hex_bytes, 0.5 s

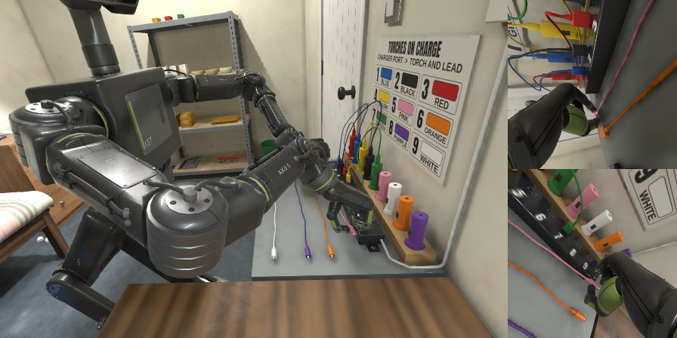R 178 407 445, 3 97 -26, 100 -3 1, 2, tips 17 34 107, 19 56 108, 7 44 67, -10 42 59, -22 40 54. L 194 429 879, 7 71 70, -100 7 3, 3, tips 13 -34 124, 15 -61 126, 6 -44 68, -10 -40 59, -21 -40 54. Base. Camera 1241, -5 44 90, 99 11 0

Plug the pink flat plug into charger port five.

8058017FE800800800FFF8008008008008008008008008008008008008008008007097DF6A6800800800FFF7EB8568247F47AD8258017FD8007FF7F380C7F77F9804800800800
